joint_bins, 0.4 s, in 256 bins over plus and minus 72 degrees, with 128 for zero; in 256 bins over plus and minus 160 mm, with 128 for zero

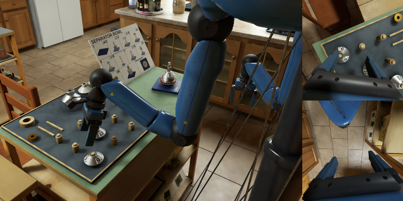R joints 17 -9 115 0 -107 31, 360 -302 879, -2 1 -100, 75 66 -1, 94. L joints 45 0 123 -13 -109 -145, 315 516 982, 2 32 -95, 100 -7 -1, 81. Torso joints 750. Base. Camera -429 647 1579, 75 -40 -53, -45 -89 2

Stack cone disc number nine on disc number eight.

128 128 128 128 128 128 255 138 120 129 131 135 126 221 128 128 128 128
